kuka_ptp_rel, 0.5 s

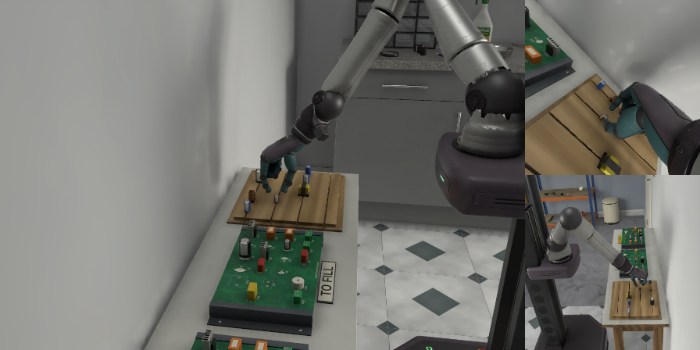R joints 53 50 41 118 20 -10 -66, 515 -70 41, 3 1 -100, 97 23 4, 11, tips 15 28 124, 15 66 125, 6 43 74, -10 41 65, -21 39 59. Torso joints 643. Base. Camera 347 1111 586, 15 -91 -39, -99 -17 -1

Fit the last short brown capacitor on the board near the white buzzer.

PTP_REL {A1 -0.36, A2 3.45, A3 -0.50, A4 -0.39, A5 -1.14, A6 -3.03, A7 0.04}
GRIP(5.6)
SET_thumb({thumb_x 0.3, thumb_y 3.4, thumb_z -0.1})
SET_index({index_x 0.9, index_y -3.1, index_z 0.2})
